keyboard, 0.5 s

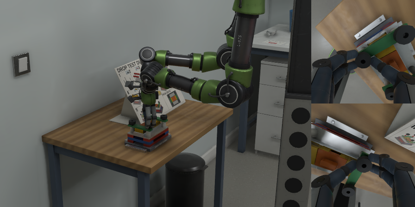R -35 735 1955, 1 100 4, 2 -4 100, 19, tips 0 -19 144, 12 18 146, -12 18 145. L -31 734 1812, 1 100 -4, -30 4 95, 20, tips 0 21 144, 12 -18 145, -12 -16 145. Base. Camera 848, 0 34 94, 100 0 0

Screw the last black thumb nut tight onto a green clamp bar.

R> a1 w1 e56 x15 thumb 0 -3 2 index 0 1 0 middle 0 2 2 L> d2 e57 x16 thumb 0 -8 -2 index 0 6 -2 middle 0 7 -1
